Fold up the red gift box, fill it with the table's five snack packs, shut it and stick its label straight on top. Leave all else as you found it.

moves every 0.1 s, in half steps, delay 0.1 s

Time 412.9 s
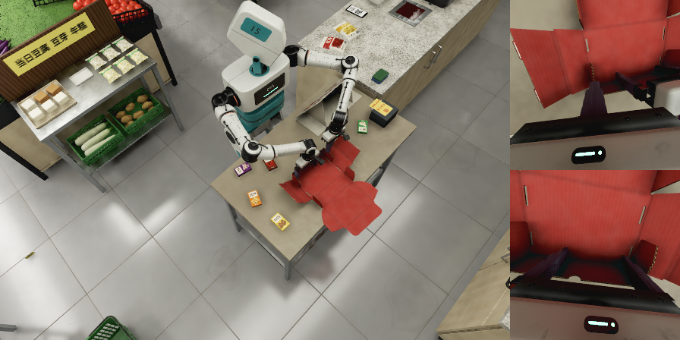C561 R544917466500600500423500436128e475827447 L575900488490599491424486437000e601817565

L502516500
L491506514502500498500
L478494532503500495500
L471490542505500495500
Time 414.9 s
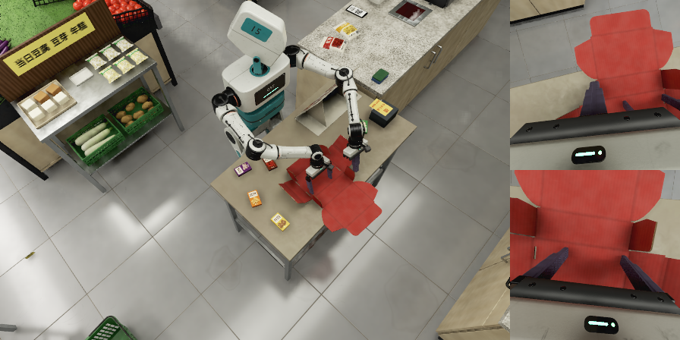C561 R563914443518596479423500436128e480826450 L609893451515594469422492438000e592819548

L512504479
hold
hold
R505508495 L502524500
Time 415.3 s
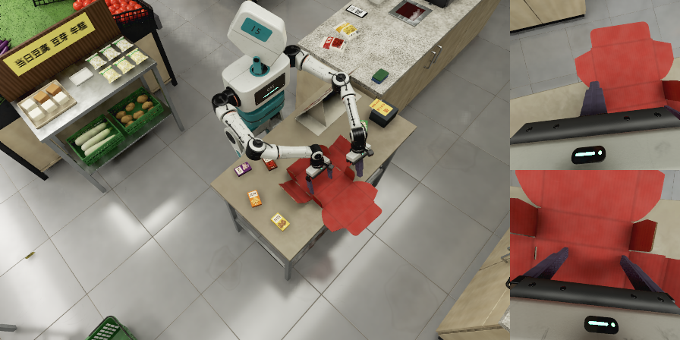C561 R563914443518596479423500436128e480826450 L612894446517593466422492438000e587822542

R510516490 L502546502
R509518494 L502556502
R503514497 L500548502
R502514500 L492530508e505506505
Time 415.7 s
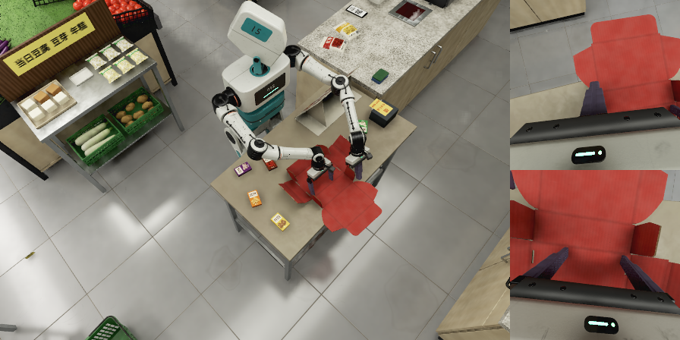C561 R565916442517596479423500436128e481828451 L612903446517593466422492438000e587826542

R502518500 L487512515
R502520500 L489498515
L492492510
L491490512
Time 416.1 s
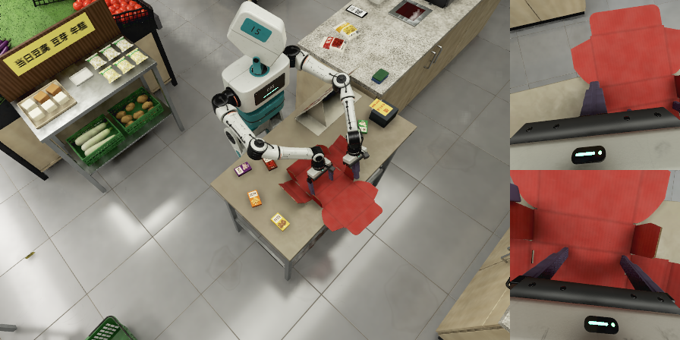C561 R565916442518596479423500436128e482829452 L610905449518592466422492438000e589826544

L487488515
L484488520
L481488523
L477488526
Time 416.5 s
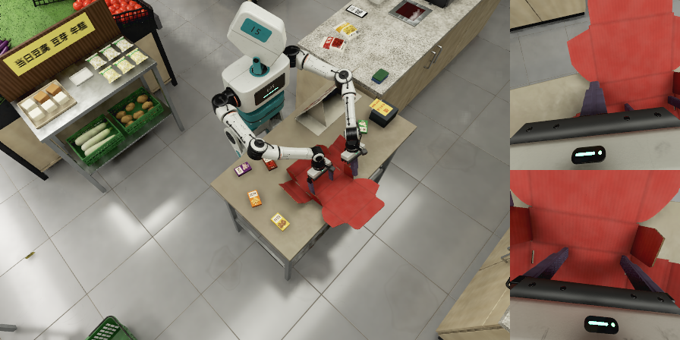C561 R565916442518596479424500436128e482829452 L607901452518592465422492438000e592823548

L476488528
L473496533505500503500
L471502533508500506500
L467510534510500510500e506492509
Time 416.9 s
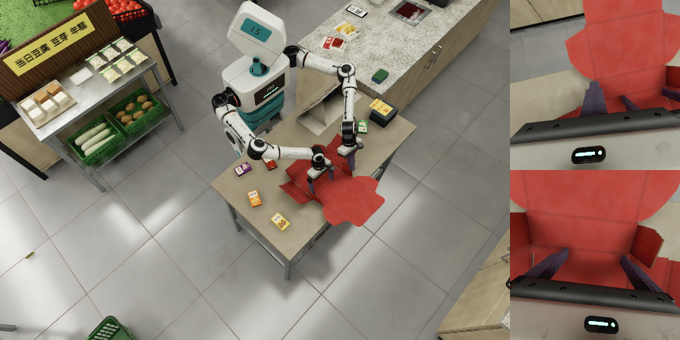C561 R565916442518596479424500435128e482829452 L603896457519592465422492438000e596819554

L467518534515500513500e501492504
L467524534516502517500
L469530534516502517500
L472536531515502513500
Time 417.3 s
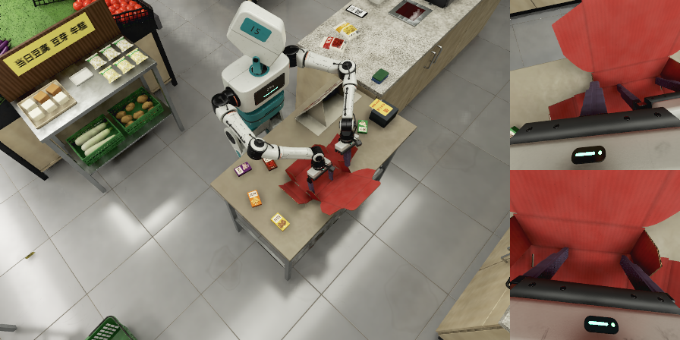C561 R565916442518596479424500435128e482829452 L597895463511595470422490438000e597816556

L476542528517502511500
R502520498500502500500 L481544523515500511500
L488546517512500509500
L494544512
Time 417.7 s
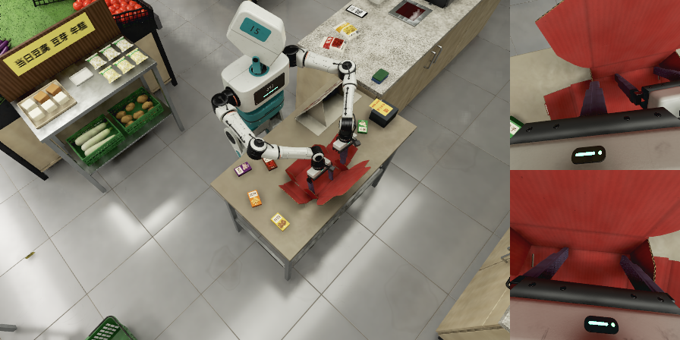C561 R565916442518596479424500435128e482829452 L592896468505597477423489437000e597817556

hold
hold
hold
L497534507
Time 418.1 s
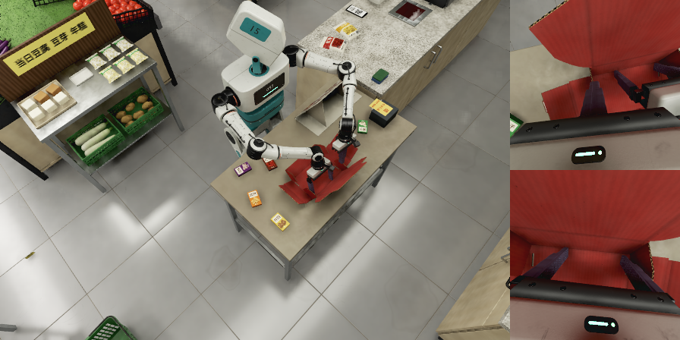C561 R565916442519596479424500435128e482829452 L591897469503598479423489437000e597817556

L487534515
L488532517
L491530516
L495528513
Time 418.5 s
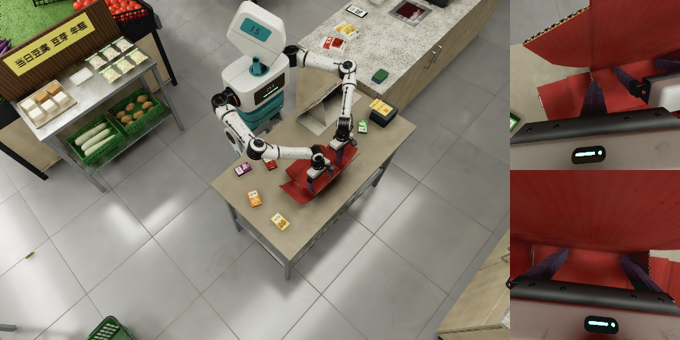C561 R565916443518596479425500434128e481829451 L588898472504598479423490437000e598817557

L495526513
hold
hold
hold
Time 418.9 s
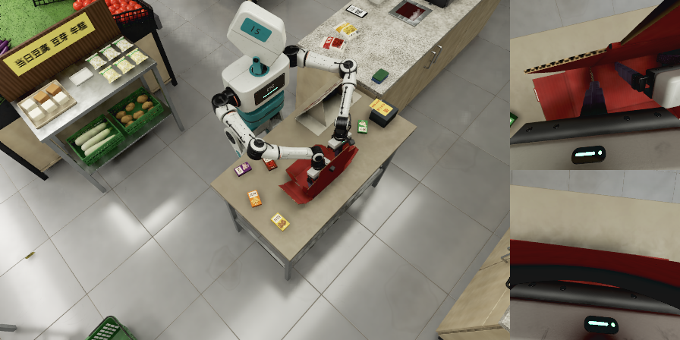C561 R565916442518596479425500434128e481829452 L587900474504598479423490437000e599818559

R470488529515502513500 L504514499
R440454561528502524491 L506514499
R430424561530510522500 L506512499
R426416544526520515470
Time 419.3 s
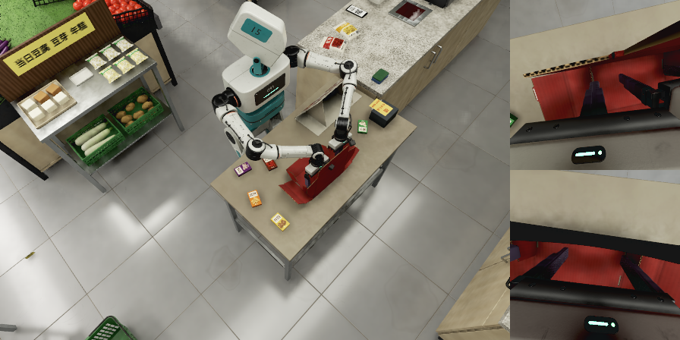C561 R557909451508599492424500435128e480826450 L587901474503598480423490437000e599818559

R426416517518538506500
R427422496510556498474e418448465
R437442492505564495500
R447464494505568493495
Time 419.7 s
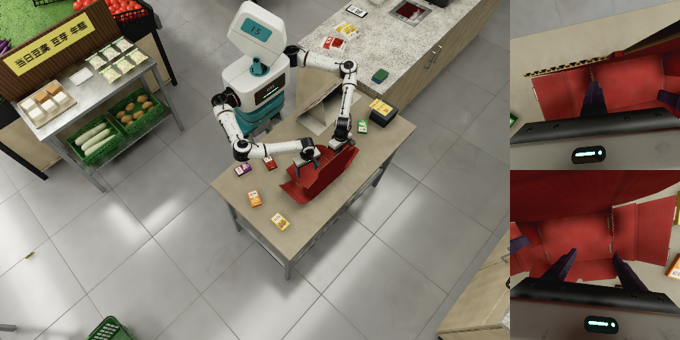C561 R541892453506600501407506463090e466816443 L587901474503598480423490437000e599818559

R460484495506570492500
R469494497506570492495
R471500498505570493500
R471502498505570493495
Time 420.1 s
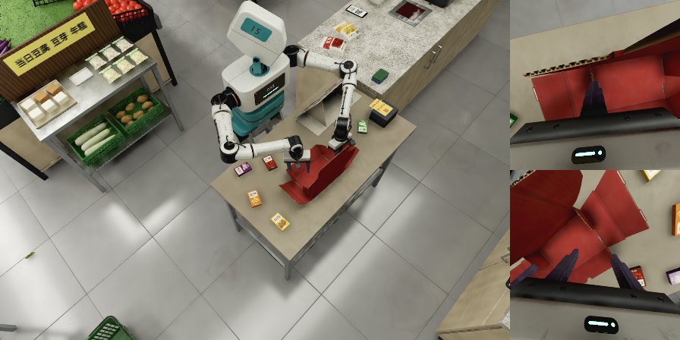C561 R532888453513599499402512515080e452813439 L587901474503598480423490437000e599818559

R471504498506572492500
R471508498505570493497
R477526499503556493500
R483542498503542495500e483510498
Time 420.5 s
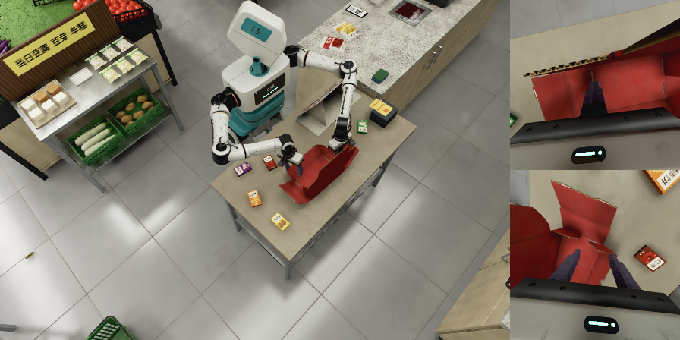C561 R526889453517598494424517562072e443813438 L587901474503598480423490437000e599818559

R498538490503524497500
R514524482
R523512476
R526504471
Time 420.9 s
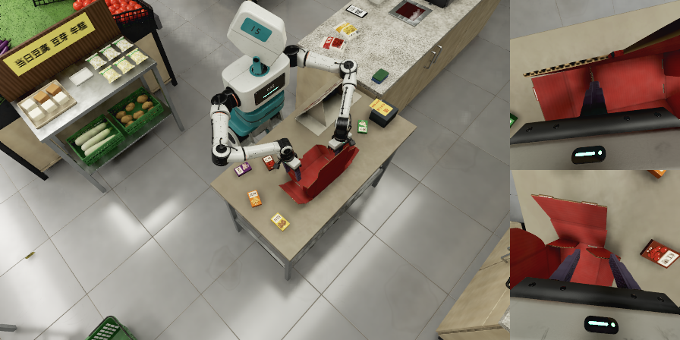C561 R526896450518598493434517573072e442815438 L587901474503598480423490437000e599818559

R530508469
R530512471
R529518473
R527522475
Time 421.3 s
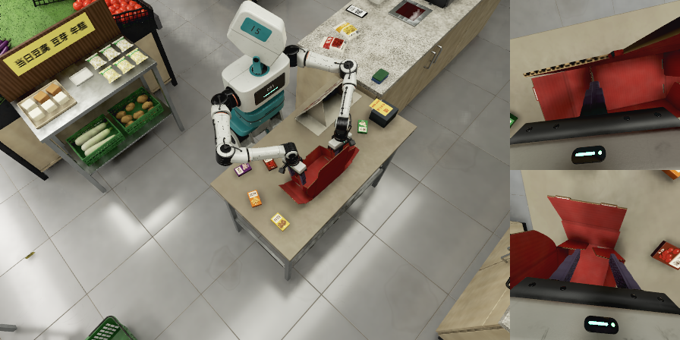C561 R533896444518598494434517573071e447816438 L587901474503598480423490437000e599818559

R522526481503500505500
R515530484510500510495
R509532488516500515500
R506534492516500517500
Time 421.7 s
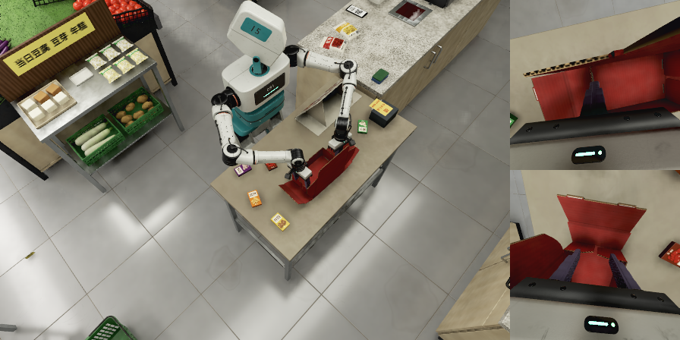C561 R537899440513599500434509574068e453818439 L587901474503598480423490437000e599818559

R503526495510500510500
hold
hold
hold
